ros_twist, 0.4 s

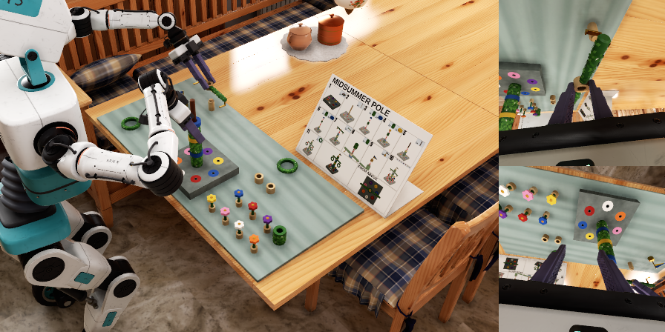R 429 -211 255, 44 8 -90, -13 99 2, 66. L 658 103 166, 26 -59 -77, 91 41 0, 29. Base. Camera -152 -1432 1351, 40 62 -68, 84 -54 0

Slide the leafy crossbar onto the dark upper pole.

right_twist: {linear: {x: 0.012, y: -0.223, z: -0.059}, angular: {x: 0.02, y: 0.08, z: -0.71}}
right_gripper: {position: 0.060}
left_twist: {linear: {x: -0.106, y: -0.139, z: 0.160}, angular: {x: 0.00, y: 0.01, z: 0.03}}
left_gripper: {position: 0.000}
cmd_vel: {linear: {x: 0.000, y: 0.000}, angular: {z: 0.000}}
